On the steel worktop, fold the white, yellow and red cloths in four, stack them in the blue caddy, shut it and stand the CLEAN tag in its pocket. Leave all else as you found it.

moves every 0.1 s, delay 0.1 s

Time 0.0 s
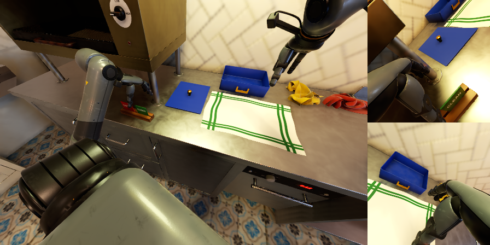C549 R581549349500600501559499581096t517487622i529606624m506607625r482607621e604531253 L449588364500600500442500419096t517513622i529394623m506393625r482393621e412602286 E536549

hold
L499493496e492494499
L497483490500501500500e481483496
L501478485500504500500e476477495
L512479482500507500500r500501500e477475496
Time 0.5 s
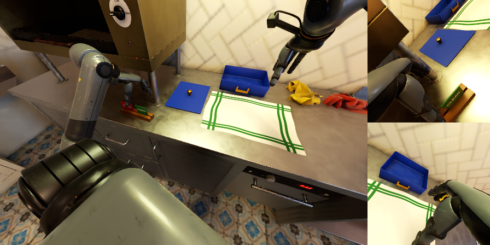C549 R581549349500600501559500581096t517487622i529606624m506607625r482607621e604531253 L448583361500600500441500420096t517513622i529394623m506393625r482393621e408598285 E536549

L525484481500511500500t500494502i499506501m500506500r501506500e478472497
L537489481500515500500t500489502i499511501m500512500r501512500e484476503
L544494483500517500500t500489501i499512501m500512500r501512500e495485514
L547497486499518499500t500488500i499512500m500512500r501512500e502490522
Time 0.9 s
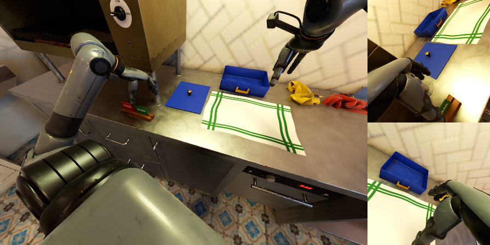C549 R581549349500600501559499581096t517487622i529606624m506607625r482607621e604531253 L461577353499600500427500432086t517505624i528403625m506402625r483402621e399587285 E536549

L549499488499518499500t500490500i499512500m500512500r501512500
L549501489500518500500t500489500i499511500m500512500r501512500
L550501489500519499500t500496500i500501500m500501500r500505500
L550502487500519499500t500486499i500506500m500503500r500504500
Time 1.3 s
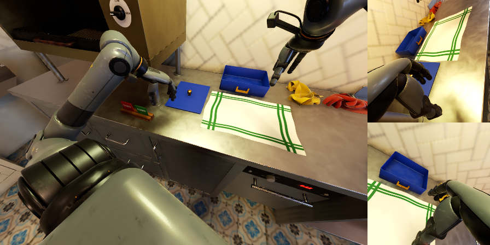C549 R581549349500600501559499581096t517487622i529606624m506607625r482607621e604531253 L482577348499600500411499455058t517492624i527417625m506416625r484417621e401581296 E536549

L549504485500517499500t500498500i500503500m500504500
L549505483500517499500t500497500
L549506482500517499500t500491499i500506499m500504499
L549507481500516499500t499500500i500500499m500501500
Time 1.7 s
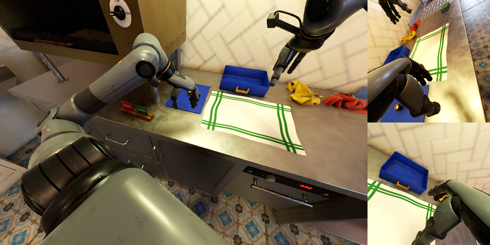C549 R581549349500600501559499581096t517487622i529606624m506607625r482607621e604531253 L504578341499600499402499481050t517486624i527420625m506420625r484419621e406572310 E536549

L549507480500516498500t500502500i500499500e531493531
L549506480500516498500e538504531
L537504485501512499500
L517502493501506499500
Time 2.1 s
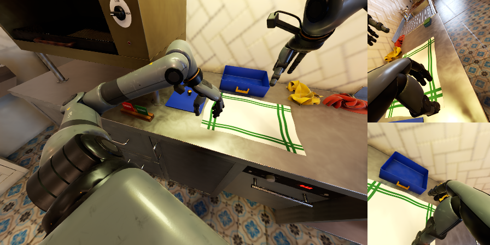C549 R581549349500600501559499581096t517487622i529606624m506607625r482607621e604531253 L525581332499600500400499504049t517486624i527420625m506420625r484419621e418567324 E536549

hold
hold
hold
R501498500 L501498500
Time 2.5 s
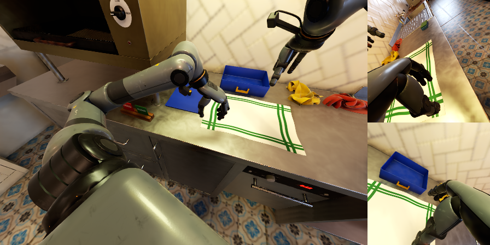C549 R581549349500600501559499581096t517487622i529606624m506607625r482607621e605531253 L527582331500600500400500507049t517486624i527420625m506420625r484419621e422568326 E536549

R501493500e500492500 L501492500e500493500
R500485499e500485500 L500485500e500485499
R499478499e500479500 L500479500e500479500
R499475499e499477500 L500475499e501477501
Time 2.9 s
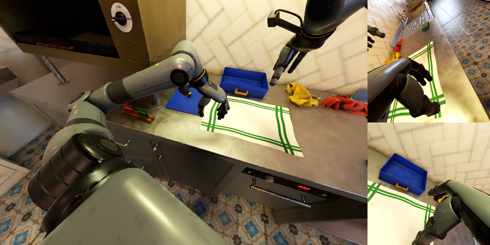C549 R581549349500600501559500581096t517487622i529606624m506607625r482607621e604532253 L527581331500600500400500507049t517486624i527420625m506420625r484419621e422569326 E536549

R500475500e499477500 L500475500e501478501
R501479500e500479500 L500478500e500479500
R500479500e500479500 L500479500e500479500
R500479500e500479500 L500479500e500479500
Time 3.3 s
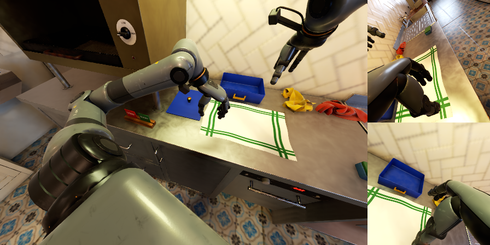C549 R581548349500600501559500581096t517487622i529606624m506607625r482607621e604532253 L527580331500600500400500507049t517486624i527420625m506420625r484419621e422569326 E536549

R500479500e500479500 L500479500e500479500
R500480500e500479500 L500479499e500479500
R500480500e500480500 L500479499e500479500
R500480500e500480500 L500480500e499480500
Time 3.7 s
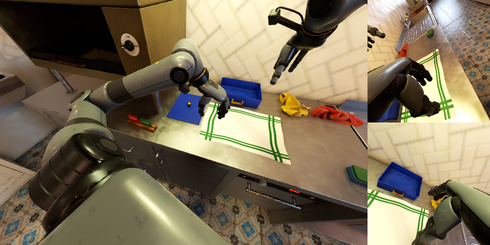C549 R581548349500600501559499581096t517487622i529606624m506607625r482607621e604531253 L527580331500600500400500507049t517486624i527420625m506420625r484419621e422569326 E536549

R500482499e501481500 L500482500e499481499
R500487499e502484499 L500487500e498483498
R500494500
hold
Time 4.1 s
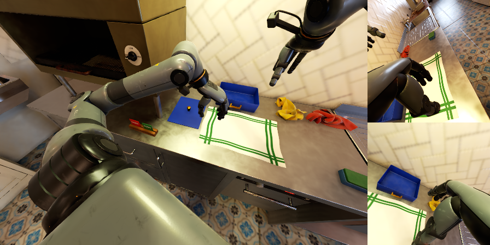C549 R581549349500600501559499581096t517487622i529606624m506607625r482607621e604532253 L527582332500600500400500507049t517486624i527420625m506420625r484419621e422569326 E536549

hold
hold
hold
hold
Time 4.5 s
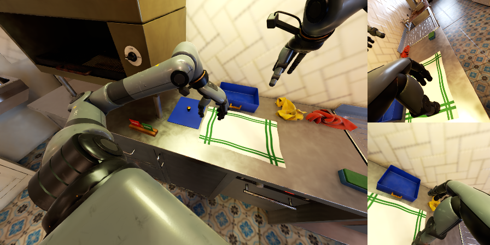C549 R581549349500600501559500581096t517487622i529606624m506607625r482607621e604531253 L527582331500600500400500507049t517486624i527420625m506420625r484419621e422568326 E536549

R499500499
R497501500501499502500
R493504501501498506500
R488506502502496509500e503507499
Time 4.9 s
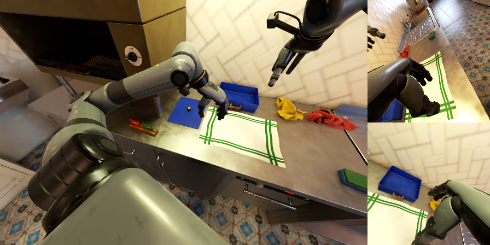C549 R580550349497600502558500581096t517487622i529606623m506607625r482607621e605532253 L527582332500600500400500507049t517486624i527420625m506420625r484419621e422568326 E536549

R484508502503495511500e505508496
R480508502504495515500e506510495
R477507501504495519500e506514496
R473505500505494522500e507516494
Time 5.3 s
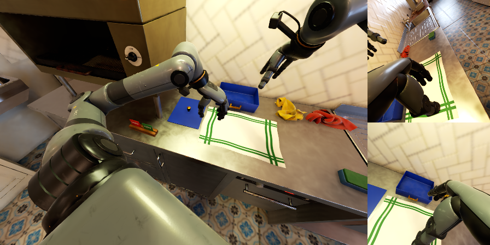C549 R571553350478597505551507585096t517487622i529606623m506607625r482607621e607536251 L527582332500600500400500507049t517486624i527420625m506420625r484419621e422568326 E536549

R471502500506494525500e508518492
R470497499506496529500e508522491 L500499500
R471489497506497533500e508524490
R474483495506499537500e509524487
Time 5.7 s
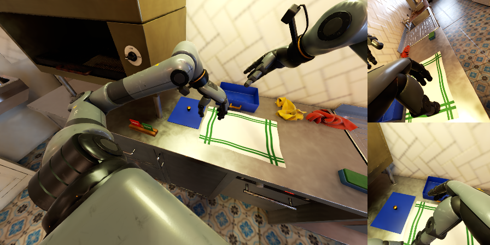C549 R555551350436576510538519591096t517487622i529606623m506607625r482607621e610546247 L527582332500600500400500507049t517486624i527420625m506420625r484419621e422568326 E536549

R481476495506501540500e509526484
R490469496505503542500e507529484
R502463496504505545500e507529481
R515461497503508548500e506529480
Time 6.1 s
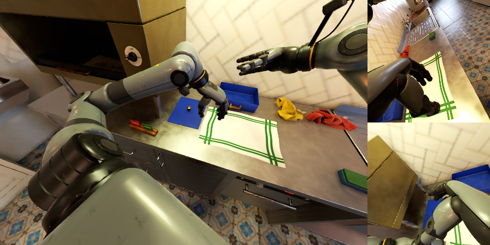C549 R549537348405524518525532592096t517487622i529606623m506607625r482607621e614557240 L527582332500600500400500507049t517486624i527420625m506420625r484419621e422568326 E536549

R530460499501511551500e505529478
R544462500499512553500e503529478
R556466501497513554500e500529480
R564472502495513555500e497528483
